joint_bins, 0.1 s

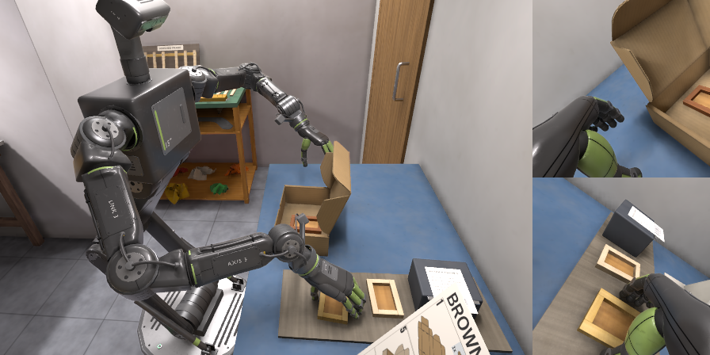R joints 48 42 -57 85 40 -56 40, 593 -233 22, 2 7 -100, 100 4 3, 79, tips 15 0 124, 21 94 125, 4 94 125, -12 94 122, -28 95 107. L joints 61 72 -77 119 51 -40 50, 472 233 110, 9 -23 -97, -96 22 -15, 70, tips 15 -4 124, 21 -89 126, 4 -89 125, -12 -90 122, -27 -90 109. Torso joints 424. Base. Camera 618 -743 694, -27 80 -54, 96 28 -6

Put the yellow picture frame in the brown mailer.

128 128 128 128 128 128 128 191 128 133 129 128 124 128 128 124 128 128 124 128 128 125 130 128 128 128 128 128 128 128 186 128 128 128 128 128 128 128 128 128 128 128 128 128 128 128 128 128 128 128
